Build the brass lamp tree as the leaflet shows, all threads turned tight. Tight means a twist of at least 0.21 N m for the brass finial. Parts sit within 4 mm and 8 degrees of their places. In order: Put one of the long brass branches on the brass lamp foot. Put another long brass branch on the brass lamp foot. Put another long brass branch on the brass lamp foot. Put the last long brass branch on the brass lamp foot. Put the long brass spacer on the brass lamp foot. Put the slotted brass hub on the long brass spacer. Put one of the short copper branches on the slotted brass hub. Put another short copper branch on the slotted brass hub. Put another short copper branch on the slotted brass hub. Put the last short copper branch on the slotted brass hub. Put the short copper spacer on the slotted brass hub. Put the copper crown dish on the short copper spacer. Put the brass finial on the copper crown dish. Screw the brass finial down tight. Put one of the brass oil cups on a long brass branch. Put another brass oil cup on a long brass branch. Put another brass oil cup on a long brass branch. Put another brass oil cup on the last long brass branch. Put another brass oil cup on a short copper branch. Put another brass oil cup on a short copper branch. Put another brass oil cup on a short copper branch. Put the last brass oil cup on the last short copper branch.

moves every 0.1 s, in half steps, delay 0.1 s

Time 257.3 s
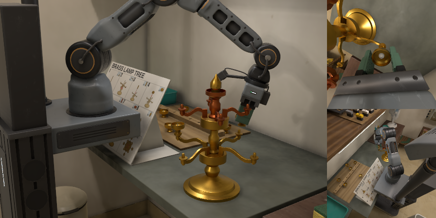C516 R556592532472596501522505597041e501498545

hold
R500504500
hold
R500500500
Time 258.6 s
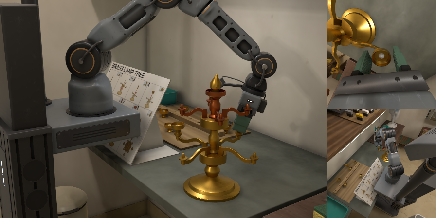C516 R556596532472596501522505597054e503499545

hold
R500482500
R500464500
R501456508500498498500
R501464520500494498509
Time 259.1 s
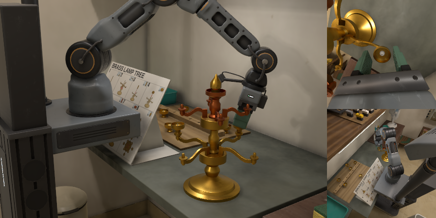C516 R556591533473596501522505597054e500497546

R503478547500488500500
R505492576500484500500
R504508604502480500500
R506518620502476500500
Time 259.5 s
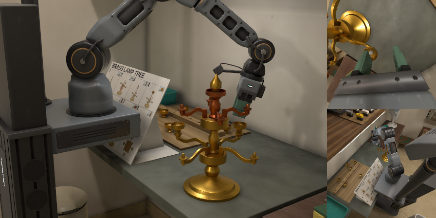C516 R557588547473596499511505599061e499495553

R509526627502472498500
R509532627502470498500
R507536627504470499500
R507538625504470499500
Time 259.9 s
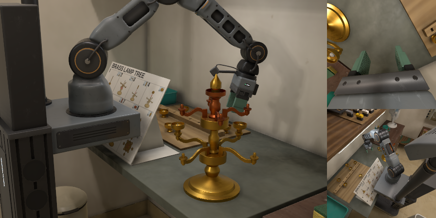C516 R558595574474596494490503599063e502499566

R507542625502470498500
R507546625502470500500
R508550621502470500500
R508554619504472501500
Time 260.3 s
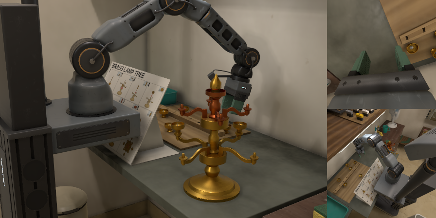C516 R560604599476597490469502595063e506509580

R505558610504474499500
R505558596504478499500
R504552565502484498500
R505542535502490500500
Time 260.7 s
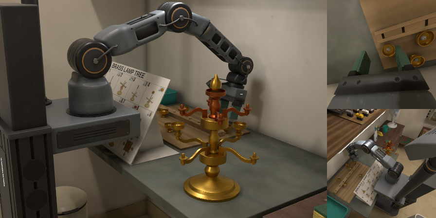C516 R561615619478597488454501589063e508523591

R502524512
R501508504
hold
hold
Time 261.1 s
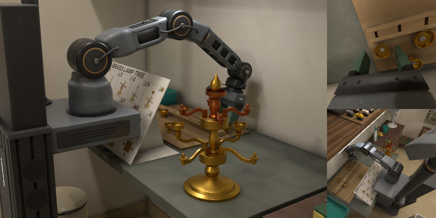C516 R561618621478597488452500588063e509526593

R500510498
R500522500
R500532500
R502534500
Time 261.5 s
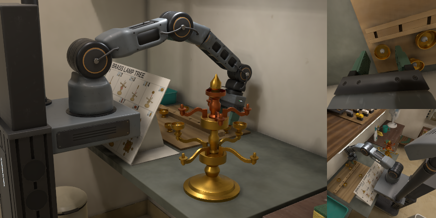C516 R561622621478597488452500588063e509529593

R502530500
R500524500
R500514500
hold
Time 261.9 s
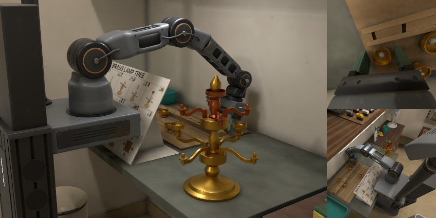C516 R561627621478597488452500588063e510533593

R500500500
R500498500500500498460
R500498500500500498460
R500500500500500500460
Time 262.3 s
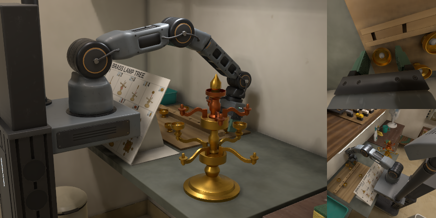C516 R561627621479597488452500588062e510532593

hold
R500500500500500500460
R500500500500500500460
R500500500500500500490
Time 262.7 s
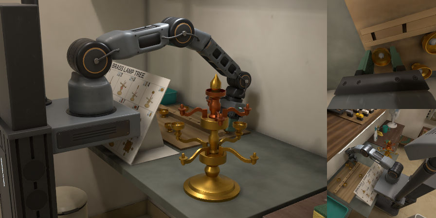C516 R561627621478597488452500588041e510532593

R500500500500500500490
R500500500500500500490
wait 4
R501480494500502500500
R504458484500506500500
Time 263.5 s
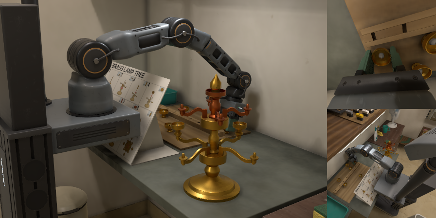C516 R561627621478597488452500588041e510531593

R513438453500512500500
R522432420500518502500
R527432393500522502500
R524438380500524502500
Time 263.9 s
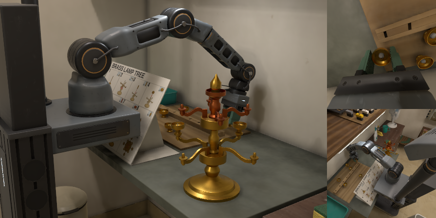C516 R565615609477597491461500592041e510520584

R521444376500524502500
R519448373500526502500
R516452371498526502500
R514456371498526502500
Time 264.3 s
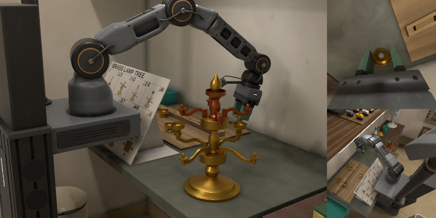C516 R568605587475597495476499597041e510513573

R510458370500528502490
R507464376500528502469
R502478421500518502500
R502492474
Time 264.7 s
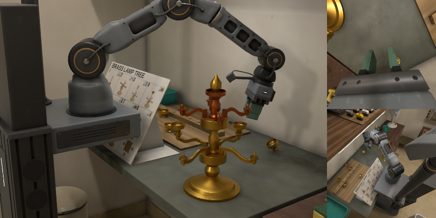C516 R571595557473596500498499600022e509507556

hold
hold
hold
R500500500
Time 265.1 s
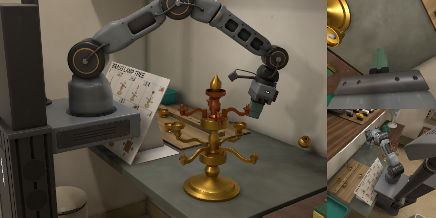C516 R571595556473596500499499600000e509508556

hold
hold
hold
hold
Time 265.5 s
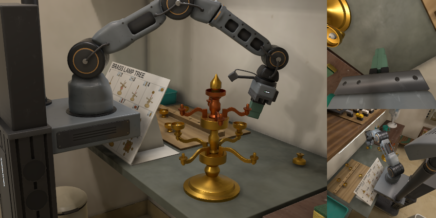C516 R571595556473596500499499600000e509508556

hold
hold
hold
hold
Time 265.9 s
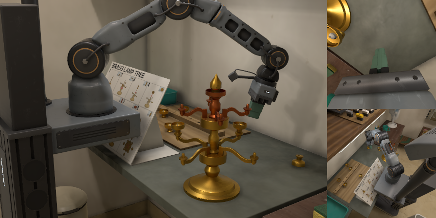C516 R571595556473596500499499600000e509508556

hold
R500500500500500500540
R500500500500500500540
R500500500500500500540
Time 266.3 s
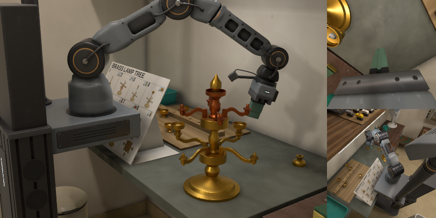C516 R571595556473596500499499600000e509508556

R500500500500500500540
R500500500500500500540
R500500500500500500540
R500500500500500500540
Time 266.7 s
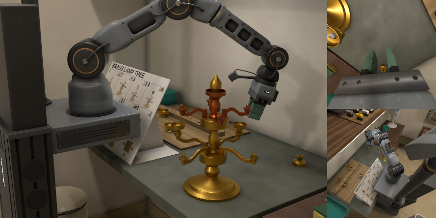C516 R571595556473596500499499600034e509508556

R500500500500500500536
hold
hold
hold
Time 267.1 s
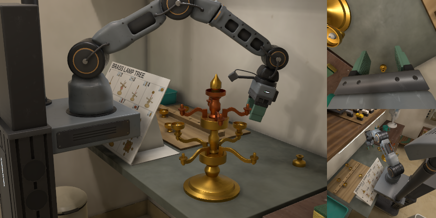C516 R571595556473596500499499600069e509508556

hold
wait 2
R514498498501500494471
R535500495500498486500
R566518490500496474500
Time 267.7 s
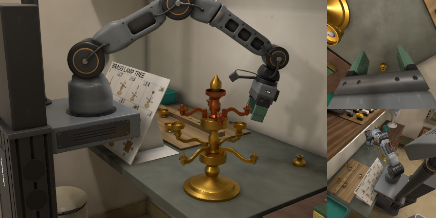C516 R574595556477597500498499600070e510508556

R591538486502496462500
R610558482501496452500
R618568482502494446500
R612572485502494446500
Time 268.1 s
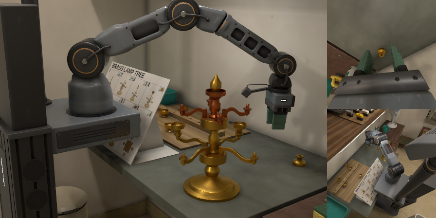C516 R595605553508600501494499600041e515519554

R599572487501494452500
R570558491502496464500
R543544495502498476500
R519522497502500486500
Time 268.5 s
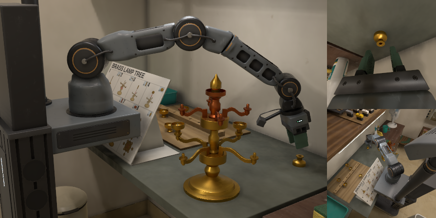C516 R610617551533594503491500600041e519531553

R506510499
hold
hold
hold
hold
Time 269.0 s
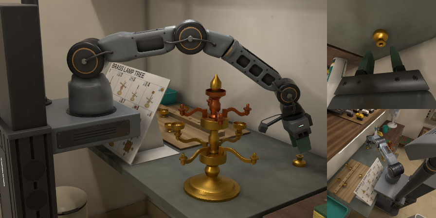C516 R611618551535594503491500600041e519532553

R498510500
R498522500498498500500
R498532502
R500534502
R500532500
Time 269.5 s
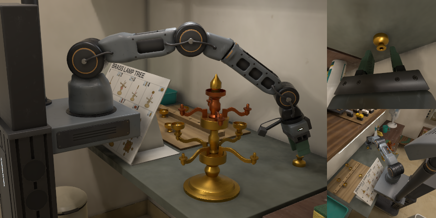C516 R611623551535594503490500600041e520536553

R498524500
R500512500
R500504500
hold
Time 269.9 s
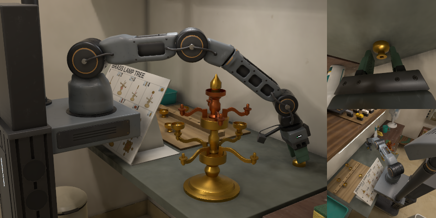C516 R611627551535594503490500600041e520538553

R500500500500500500460
hold
hold
hold
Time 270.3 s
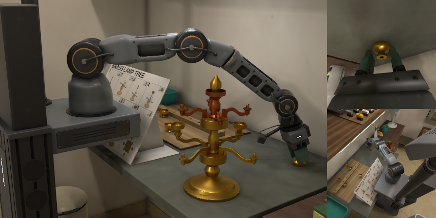C516 R611627551535594503490500600037e520538553

hold
hold
hold
hold
R500480500
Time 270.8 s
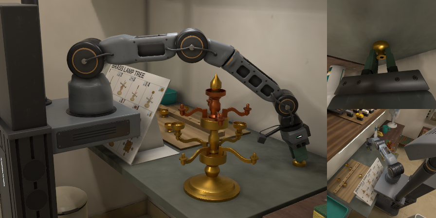C516 R611627551535594503490500600022e520538553

R496460499499496504500
R481454505497480518500
R462466512493460535500
R447476516486444549500
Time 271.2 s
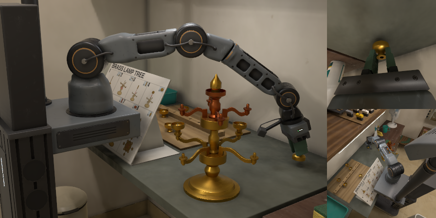C516 R608621551527596504481501598022e520534553

R435482516480434554500
R431490516471430554500
R435492514464430549500
R436494510457430546500
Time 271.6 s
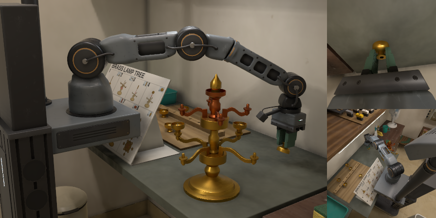C516 R596617555491599492439501579022e521539559

R440494507451430541500
R442498507446430534500
R446500508443430528500
R448504508440430519500
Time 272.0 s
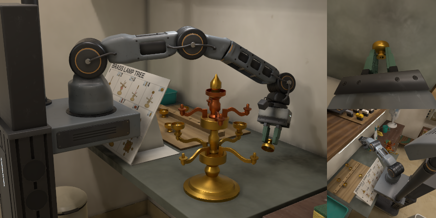C516 R583617556480585451408502539022e519535571

R452510509441430513500
R460524510443432505500
R468536509447438500500
R483544507462458496500
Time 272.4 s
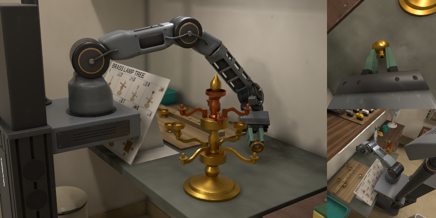C516 R574620558508556417400501492022e515532582

R493542505480478497500
R498526502
hold
hold
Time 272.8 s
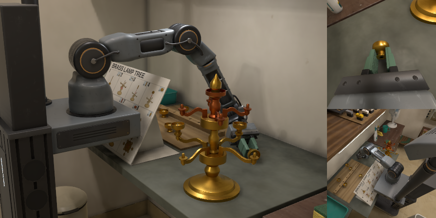C516 R573627559521544413403501477022e515537584

R500500500
R500502500
R500504500
R500506500
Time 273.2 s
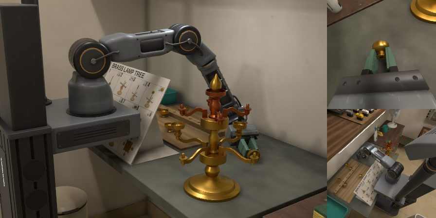C516 R573627559521544413403501477022e515538584

R500506500
R500506500
R500504500
R500500500
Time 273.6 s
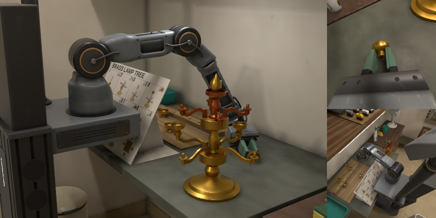C516 R573628559521544413403501477022e515539584

hold
hold
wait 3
R500500500500500500528
hold
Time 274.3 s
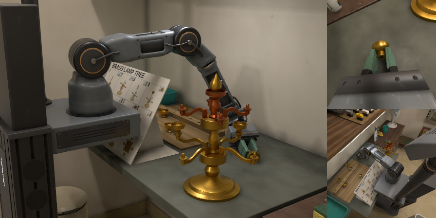C516 R573628559521544413403501477022e515539584

hold
hold
hold
hold
